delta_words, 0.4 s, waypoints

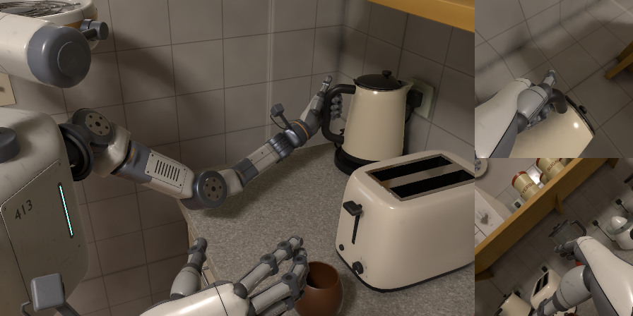R 5 334 380, 38 -1 92, 89 -28 -37, 96, tips 15 -12 123, 21 106 124, 4 106 125, -13 107 122, -28 104 102. L 282 444 1062, 94 -31 -12, -5 23 -97, 0, tips 54 -100 78, 22 -47 79, 5 -42 72, -12 -40 68, -29 -44 65. Camera 1548, 0 50 87, 100 1 0

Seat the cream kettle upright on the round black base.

R left 1 up 1 near 1 tipaway 0 L left 2 up 3 away 1 tipaway 1 cw 1 tipright 2t501500500i500501496m500499497r500499497l500500500
